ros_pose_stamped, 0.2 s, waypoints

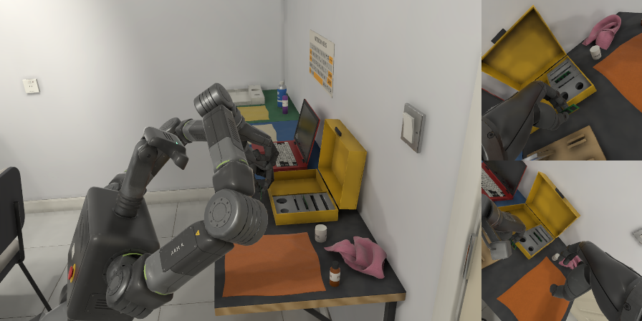R 497 -84 247, 0 0 -100, 100 0 0, 52, tips 15 13 124, 24 80 126, 6 80 125, -10 40 66, -21 39 60. L 575 77 85, -2 -5 -100, -94 33 1, 0, tips 15 -40 124, 23 -54 125, 6 -54 125, -10 -42 57, -22 -42 51. Base. Camera 140 -999 713, 30 86 -41, 94 -35 -5
right_pose: {position: {x: 0.4967, y: -0.0842, z: 0.2474}, orientation: {x: -0.707, y: -0.707, z: 0.001, w: 0.001}}
right_gripper: {position: 0.0520}
right_thumb: {thumb_x: 0.0152, thumb_y: 0.0132, thumb_z: 0.1244}
right_index: {index_x: 0.0239, index_y: 0.0803, index_z: 0.1256}
right_middle: {middle_x: 0.0060, middle_y: 0.0802, middle_z: 0.1253}
right_ring: {ring_x: -0.0097, ring_y: 0.0398, ring_z: 0.0665}
right_little: {little_x: -0.0208, little_y: 0.0390, little_z: 0.0600}
left_pose: {position: {x: 0.5750, y: 0.0766, z: 0.0846}, orientation: {x: 0.578, y: -0.816, z: 0.012, w: 0.022}}
left_gripper: {position: 0.0000}
left_thumb: {thumb_x: 0.0145, thumb_y: -0.0396, thumb_z: 0.1238}
left_index: {index_x: 0.0231, index_y: -0.0535, index_z: 0.1249}
left_middle: {middle_x: 0.0062, middle_y: -0.0537, middle_z: 0.1248}
left_ring: {ring_x: -0.0100, ring_y: -0.0420, ring_z: 0.0565}
left_little: {little_x: -0.0217, little_y: -0.0416, little_z: 0.0512}
base: {forward: 0.0000, left: 0.0000, turn_left: 0.000}

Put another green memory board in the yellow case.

right_pose: {position: {x: 0.4967, y: -0.0841, z: 0.2481}, orientation: {x: -0.707, y: -0.707, z: 0.001, w: 0.000}}
right_gripper: {position: 0.0518}
right_thumb: {thumb_x: 0.0153, thumb_y: 0.0129, thumb_z: 0.1245}
right_index: {index_x: 0.0239, index_y: 0.0802, index_z: 0.1256}
right_middle: {middle_x: 0.0060, middle_y: 0.0804, middle_z: 0.1254}
right_ring: {ring_x: -0.0098, ring_y: 0.0398, ring_z: 0.0661}
right_little: {little_x: -0.0213, little_y: 0.0390, little_z: 0.0599}
left_pose: {position: {x: 0.6469, y: 0.0316, z: 0.0826}, orientation: {x: 0.587, y: -0.808, z: 0.025, w: 0.037}}
left_thumb: {thumb_x: 0.0167, thumb_y: -0.0523, thumb_z: 0.1192}
left_index: {index_x: 0.0222, index_y: -0.0476, index_z: 0.1227}
left_middle: {middle_x: 0.0057, middle_y: -0.0483, middle_z: 0.1224}
left_ring: {ring_x: -0.0100, ring_y: -0.0425, ring_z: 0.0561}
left_little: {little_x: -0.0213, little_y: -0.0415, little_z: 0.0512}
